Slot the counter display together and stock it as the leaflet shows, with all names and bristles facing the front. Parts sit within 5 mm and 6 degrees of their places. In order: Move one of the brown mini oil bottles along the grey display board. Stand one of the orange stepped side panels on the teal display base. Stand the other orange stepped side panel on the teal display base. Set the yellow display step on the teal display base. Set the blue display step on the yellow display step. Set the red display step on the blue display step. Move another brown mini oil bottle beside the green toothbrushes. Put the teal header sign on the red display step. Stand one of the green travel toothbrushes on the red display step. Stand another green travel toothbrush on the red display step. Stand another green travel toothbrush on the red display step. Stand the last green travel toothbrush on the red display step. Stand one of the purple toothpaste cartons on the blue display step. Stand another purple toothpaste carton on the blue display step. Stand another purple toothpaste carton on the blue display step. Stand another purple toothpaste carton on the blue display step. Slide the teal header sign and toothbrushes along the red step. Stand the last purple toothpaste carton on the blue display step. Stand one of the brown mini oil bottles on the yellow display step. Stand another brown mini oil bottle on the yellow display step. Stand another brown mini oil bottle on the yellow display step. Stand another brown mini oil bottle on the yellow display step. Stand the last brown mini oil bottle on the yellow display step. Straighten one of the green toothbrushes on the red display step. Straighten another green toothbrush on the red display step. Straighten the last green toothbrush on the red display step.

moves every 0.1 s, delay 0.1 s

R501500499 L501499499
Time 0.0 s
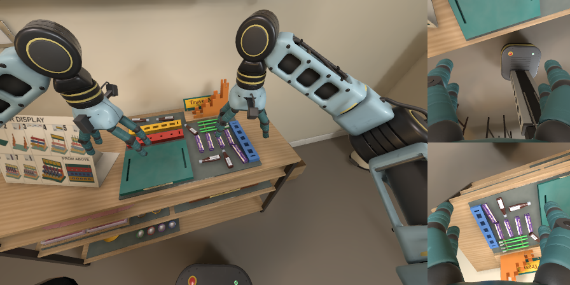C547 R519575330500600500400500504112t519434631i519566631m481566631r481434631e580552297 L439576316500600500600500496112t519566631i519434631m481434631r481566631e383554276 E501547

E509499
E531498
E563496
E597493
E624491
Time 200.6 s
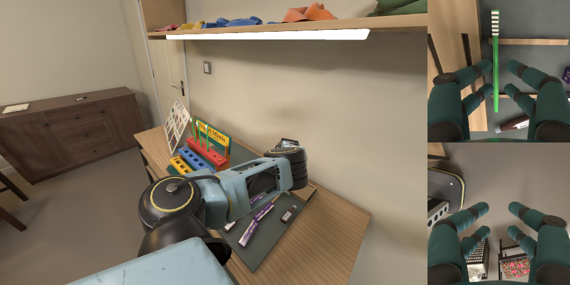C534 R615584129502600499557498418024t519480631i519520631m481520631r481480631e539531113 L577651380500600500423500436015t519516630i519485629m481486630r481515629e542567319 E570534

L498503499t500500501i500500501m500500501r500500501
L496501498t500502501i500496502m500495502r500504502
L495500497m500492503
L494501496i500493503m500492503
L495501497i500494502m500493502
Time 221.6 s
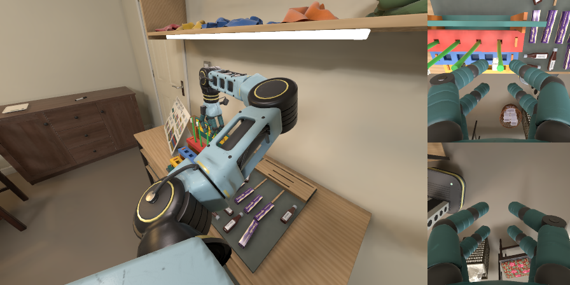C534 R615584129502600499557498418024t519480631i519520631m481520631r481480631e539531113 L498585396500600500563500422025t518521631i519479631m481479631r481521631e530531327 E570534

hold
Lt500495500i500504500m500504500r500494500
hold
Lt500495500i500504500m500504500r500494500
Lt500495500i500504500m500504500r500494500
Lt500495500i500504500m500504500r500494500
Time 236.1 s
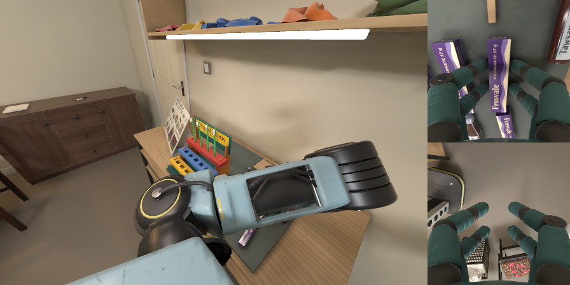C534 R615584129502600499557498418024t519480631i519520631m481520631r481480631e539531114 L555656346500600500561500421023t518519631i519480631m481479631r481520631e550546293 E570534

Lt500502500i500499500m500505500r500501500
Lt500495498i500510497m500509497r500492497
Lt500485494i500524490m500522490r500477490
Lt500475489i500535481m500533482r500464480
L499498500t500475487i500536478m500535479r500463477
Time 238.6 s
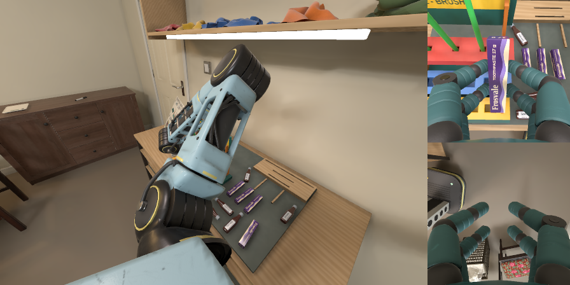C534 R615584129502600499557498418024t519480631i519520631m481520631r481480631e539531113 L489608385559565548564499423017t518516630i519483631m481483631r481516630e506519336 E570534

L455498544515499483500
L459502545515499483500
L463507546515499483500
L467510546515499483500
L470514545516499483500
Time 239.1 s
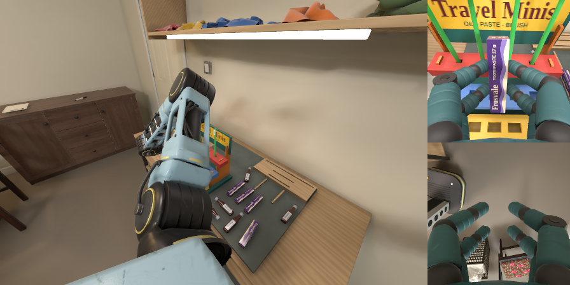C534 R615584129502600499557498418024t519480631i519520631m481520631r481480631e540531113 L474609403571540558564499423017t518516630i519483631m481483631r481516630e486530348 E570534

L474515542516499483500
L477515536515499484500
L480513530513498485500
L485510521511498487500
L489506514509498490500
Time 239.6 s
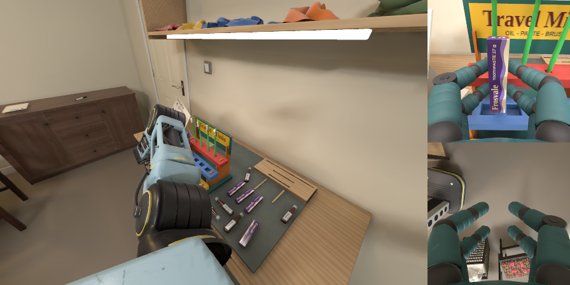C534 R615584129502600499557498418024t519480631i519520631m481520631r481480631e540531113 L464614419577509564564499423017t518516630i519483631m481483631r481516630e465553351 E570534

L494503507t500478489
hold
hold
hold
hold
hold
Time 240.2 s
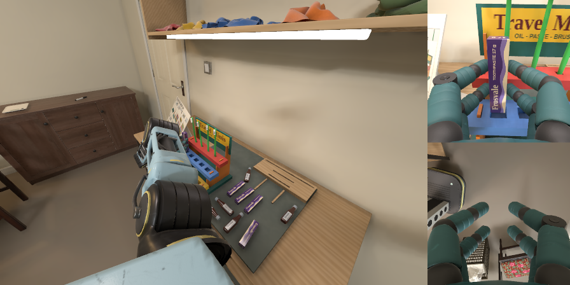C534 R615584129502600499557498418024t519480631i519520631m481520631r481480631e540531113 L462616422576500565565499424017t518516630i519483631m481483631r481516630e460562350 E570534

L500499499
hold
L501498499
hold
L500499499
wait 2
L499503499
L499506498501500500500
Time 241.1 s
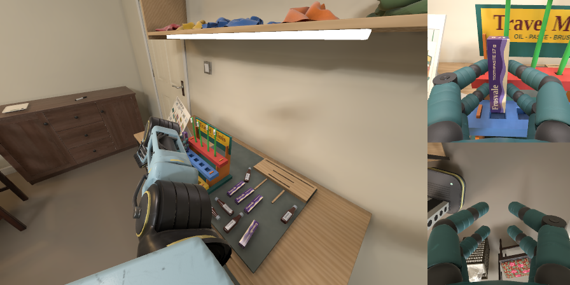C534 R615584129502600499557498418024t519480631i519520631m481520631r481480631e540531113 L462615422576500565565499424017t518516630i519483630m481483631r481516630e460561350 E570534

L499508498
L499508499
L499509499
L499510500
L500511499
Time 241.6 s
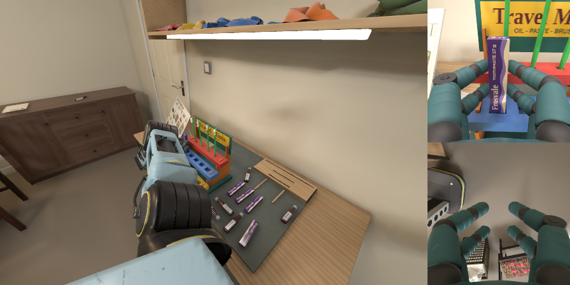C534 R615584129502600499557498418024t519480631i519520631m481520631r481480631e540531113 L462619422576500565565500424017t518516630i519483630m481483631r481516630e459564349 E570534

L500511499
L500508499
hold
hold
hold
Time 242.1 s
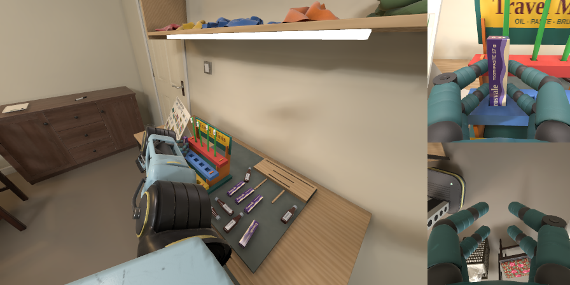C534 R615584129502600499557498418024t519480631i519520631m481520631r481480631e540531113 L462623422576500565565500424017t518516630i519483631m481483631r481516630e457568348 E570534

Lt500488495i500520491m500520491r500481491
Lt500501500i500501500m500501500r500501500
Lt500502500i500498500m500498500r500502500
Lt500503500i500497500m500497500r500503500
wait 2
L494499495
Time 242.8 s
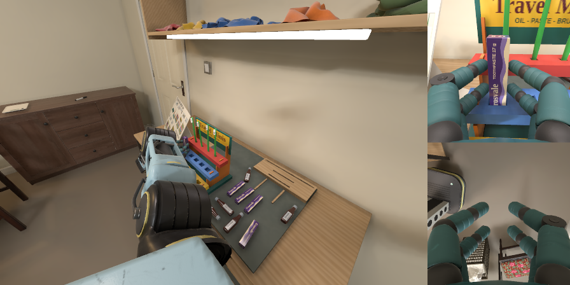C534 R615584129502600499557498418024t519480631i519520631m481520631r481480631e540531113 L462623422576500565565500424024t518519630i519479631m481479631r481519630e457568348 E570534

L484499486t500501500i500499500m500499500r500502500
L482499474498500502500t500502501
L489499464495499506500t500502501i500499500m500499500r500503500
L503496459491499510500t500502501i500499500m500499500
L516491459488500514500
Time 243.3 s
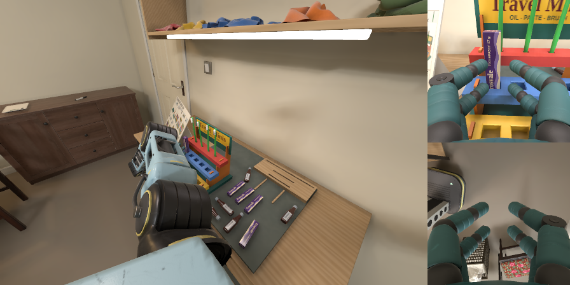C534 R615584129502600499557498418024t519480631i519520631m481520631r481480631e540531113 L457623413575505566566500425027t518521631i519478631m481478631r481522631e458565349 E570534

L528488460486500516500
L534488460484501517500
L539490459484501517500e548443496
L543491458483502517500e549445489
L547493457483502517500e554449483
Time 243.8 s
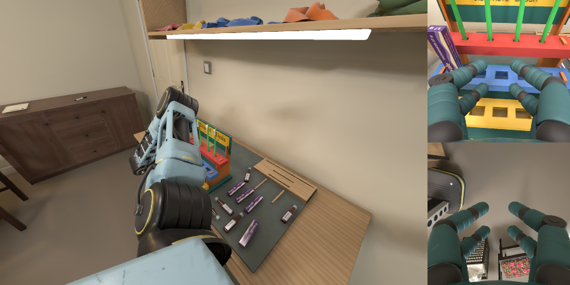C534 R615584129502600499557498418024t519480631i519520631m481520631r481480631e540531113 L469620396568537563568500426028t518522631i519478631m481478631r481523631e474541351 E570534

L549496457483502518500
L552499458483502518500
L554502459483502518500
L556506460483501517500
L558509462483501517500
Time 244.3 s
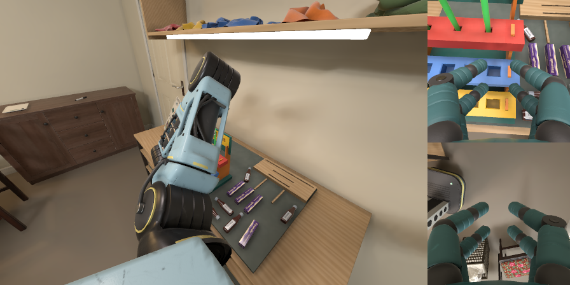C534 R615584129502600499557498418024t519480631i519520631m481520631r481480631e539531113 L490619378555567550567501426028t518522631i519478631m481478631r481523631e499521341 E570534

L558512465483501518500
L558515468483501518500e547484445
L558519473483501518500e537490451
L559523477483500518500e526495463
L559526482483500518500e518501479
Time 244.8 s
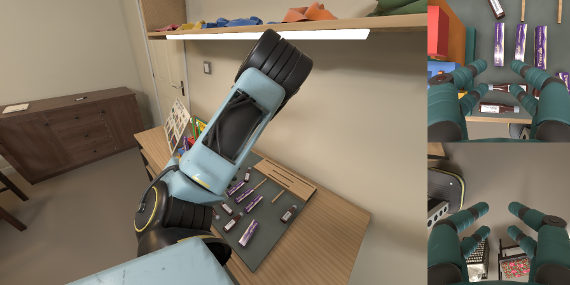C534 R615584129502600499557498418024t519480631i519520631m481520631r481480631e539531114 L518628362531591528567500425028t518522631i519478631m481478631r481523631e524513315 E570534

L559529488484500517500e520512489
L556530495486500516500e535530487
L551532498487500515500e552553474
L541530496487500514500e553562468
L530526493489500511500e539555473
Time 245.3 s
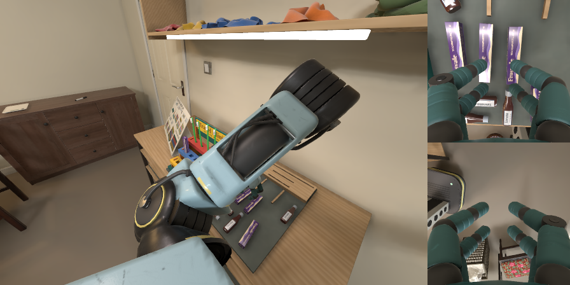C534 R615584129502600499557498418024t519480631i519520631m481520631r481480631e539531113 L540640358509599509566500425028t518522631i519478631m481478631r481523631e536522309 E570534

L518517493492499508500e521536486
Le508517495
hold
hold
L499500501
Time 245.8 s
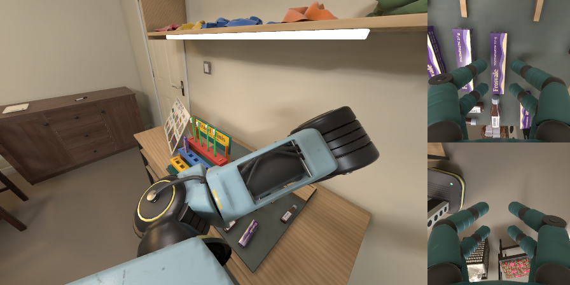C534 R615584129502600499557498418024t519480631i519520631m481520631r481480631e539531113 L546646356499600500567500426028t518522631i519478631m481478631r481523631e546536302 E570534

hold
L499505501t500503500i500497500m500497500r500502500
L498512501500501499500
L498518501e505517502
L499520501e506519500
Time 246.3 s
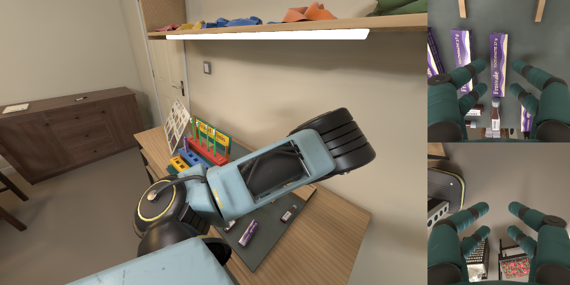C534 R615584129502600499557498418024t519480631i519520631m481520631r481480631e539531114 L545648356500600500566500425033t518524631i519476631m481476631r481524631e546538303 E570534

L499519500e506520498
L499516500501500499500e504517500
L499512500e503513499
hold
hold
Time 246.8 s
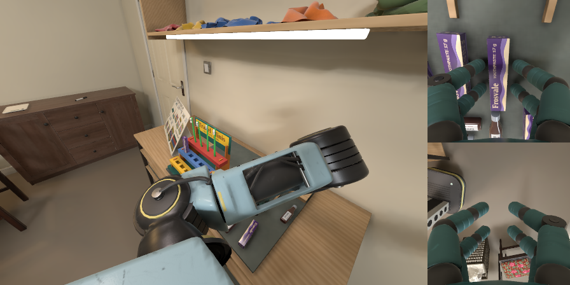C534 R615584129502600499557498418024t519480631i519520631m481520631r481480631e539531114 L546655356501600500566500425034t518525631i519475631m481475631r481524631e548545303 E570534

hold
hold
hold
L498501501
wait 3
Lt500495500i500505500m500506500r500495500
Li500510500m500510500r500491500
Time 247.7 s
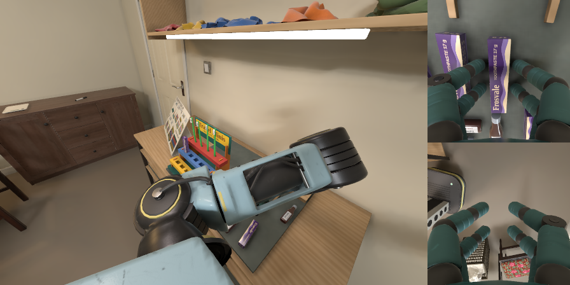C534 R615584129502600499557498418024t519480631i519520631m481520631r481480631e539531114 L545656356501600501566500425034t518525631i519475631m481475631r481524631e548546303 E570534

Lt500495500m500505500
Lt500495500i500505500m500505500r500496500
Lt500495500i500499500m500500499r500501500
Lt500496499i500508498m500508498r500493498
Lt500487494i500524489m500523490r500477490
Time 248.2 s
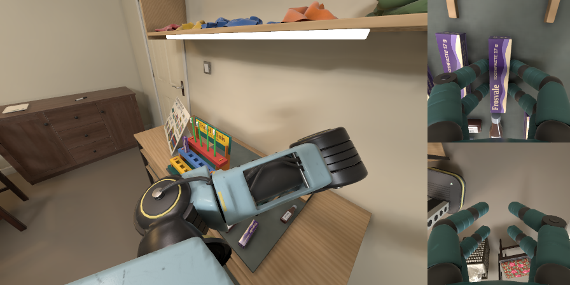C534 R615584129502600499557498418024t519480631i519520631m481520631r481480631e539531114 L545656356501600501566500425021t518519631i519481631m481481631r481519631e548546303 E570534

Lt500479489i500536479m500535481r500466481
L499498501t500477488i500536478m500535479r500465479
L499490501i500536478m500535479r500465479
L497480501t500477489r500465479
L487471503502500498500m500535478
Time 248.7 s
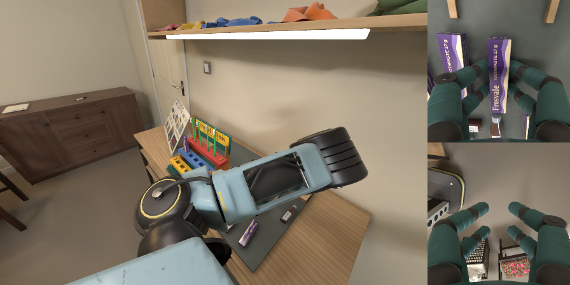C534 R615584129502600499557498418024t519480631i519520631m481520631r481480631e539531113 L545654356501600501566500425017t518517630i519484630m481484630r481517630e548544302 E570534

L475466505503500496500
L461463507505500494500
L451463507506500493500e481459510
L446464507508500492500
L444465507508500491500
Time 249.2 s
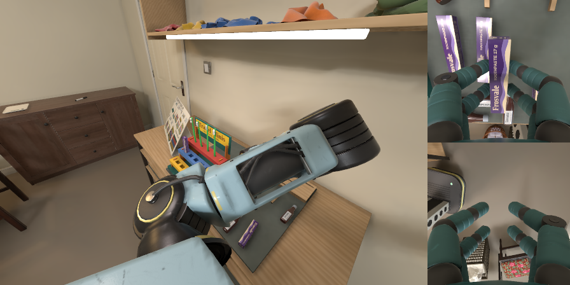C534 R615584129502600499557498418024t519480631i519520631m481520631r481480631e539531114 L532639359509599508566500425017t518517630i519484630m481484630r481516630e541528304 E570534

L443465508509500490500
L443465511510500489500
L445466514512500487500
L446468519513500486500
L450471523514500485500
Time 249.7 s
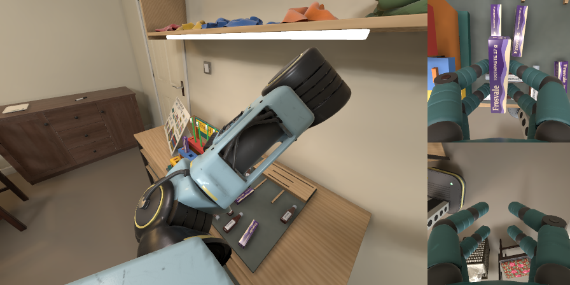C534 R615584129502600499557498418024t519480631i519520631m481520631r481480631e539531114 L511625363524595521566500425017t518517630i519484630m481484630r481516630e531517312 E570534

L454474527515500484500
L460477530515500483500
L464481532516500483500
L469485534516500483500
L472489535516500483500
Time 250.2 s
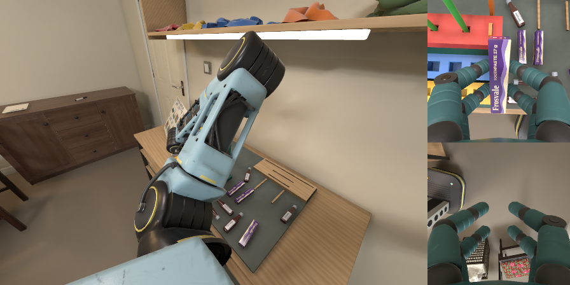C534 R615584129502600499557498418024t519480631i519520631m481520631r481480631e539531113 L494613375546580539566499424017t518517630i519484630m481484630r481516630e513514328 E570534

L475493535516500483500e449513531
L476496535515499483500e449517528
L478499536515499483500e450522526
L480502536516500483500
L480504536516500483500
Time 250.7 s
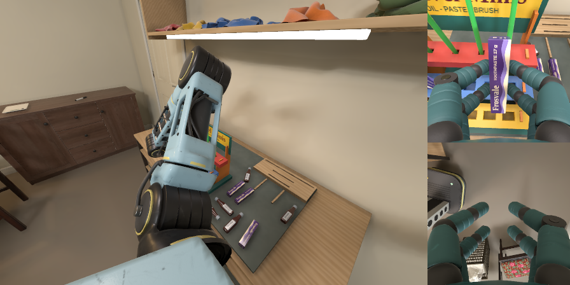C534 R615584129502600499557498418024t519480631i519520631m481520631r481480631e540531113 L483610392565552555565499424017t518517630i519484630m481484630r481516630e488522343 E570534

L480506535516500483500e460540520
L479508533516499483500e465546518
L479510531516499483500
L479510527515499483500
L480510523514499484500
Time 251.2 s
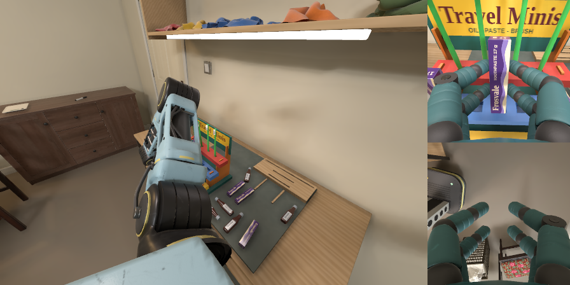C534 R615584129502600499557498418024t519480631i519520631m481520631r481480631e540531113 L476612406574524563565500424017t518517630i519484630m481484630r481516630e475537350 E570534

L483509516511499487500
L488507511509499491500
L493503506
hold
L499499500501500499500
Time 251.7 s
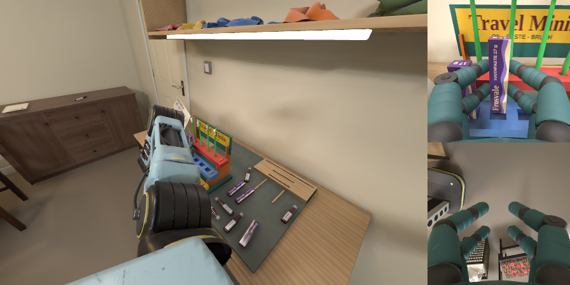C534 R615584129502600499557498418024t519480631i519520631m481520631r481480631e540531113 L470615413576500565565500424017t518517630i519484630m481484630r481516630e464553351 E570534

hold
hold
L499503499499499499500
L499506498t500478489i500536477r500465479
L499507498
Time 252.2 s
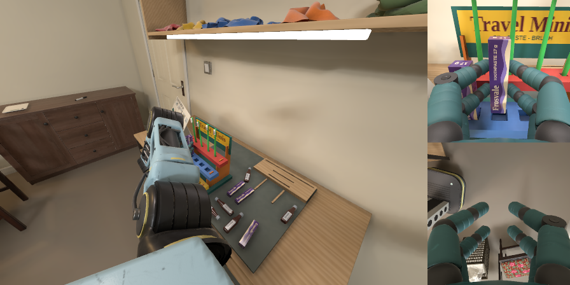C534 R615584129502600499557498418024t519480631i519520631m481520631r481480631e540531113 L469616413576499565565500424017t518517630i519484630m481484630r481516630e464554351 E570534

L500506498
L500506499
L500507499
L499508499
L499509499
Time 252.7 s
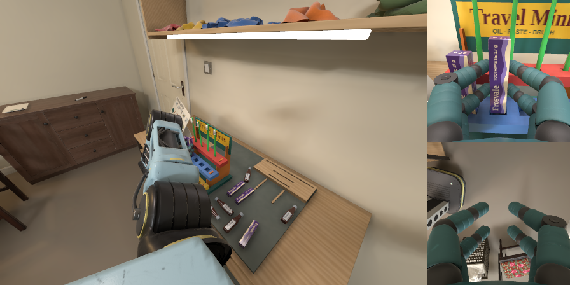C534 R615584129502600499557498418024t519480631i519520631m481520631r481480631e540531113 L469619413575499566566499425016t518517630i519484630m481484630r481516630e463557351 E570534

L499510499
L500510499
L500507500
hold
hold
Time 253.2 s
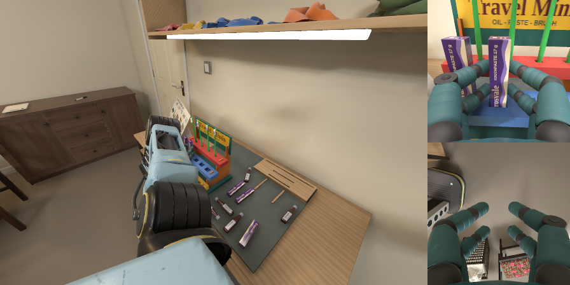C534 R615584129502600499557498418024t519480631i519520631m481520631r481480631e540531113 L469622413575499566566499425016t518517630i519484630m481484630r481516630e461560350 E570534

hold
hold
Lt500483493i500529485m500528485r500472486
Lt500494498i500511496m500510496r500490496
Lt500501500i500499500m500499500r500501500
Lt500503500i500497500m500497500r500503500
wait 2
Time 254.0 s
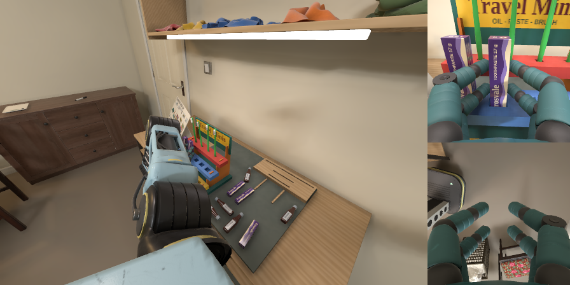C534 R615584129502600499557498418024t519480631i519520631m481520631r481480631e540531113 L469623413575499566566499425021t518519630i519482631m481481631r481519630e461560350 E570534

L498500498
L490500491
L481500481
L477499468497500503500
L480496458494500506500
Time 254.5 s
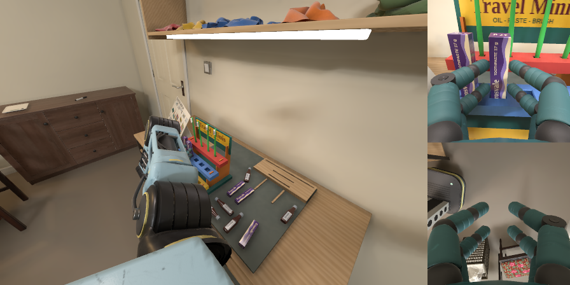C534 R615584129502600499557498418024t519480631i519520631m481520631r481480631e540531113 L464623408575501566566499425023t518520630i519481631m481480630r481520630e461560350 E570534

L490491454491500511500t500501500i500498500m500498500r500501500
L503486455488501514500t500501501r500502501e528462505
L516482460486501516500t500502501i500497501m500498501e540457504
L527482465485502516500m500498501r500502501e547453500
L536483471485502516500
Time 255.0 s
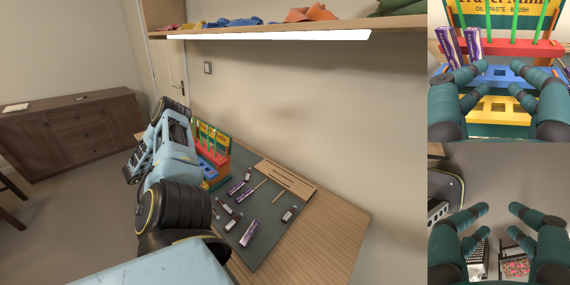C534 R615584129502600499557498418024t519480631i519520631m481520631r481480631e540531113 L464619391572524565567500426027t518522631i519479631m481479631r481521631e469548352 E570534

L541485474485502516500i500499500r500501500
L546487477485502517500
L549490479484502517500
L552493481484502517500
L553496483484501517500
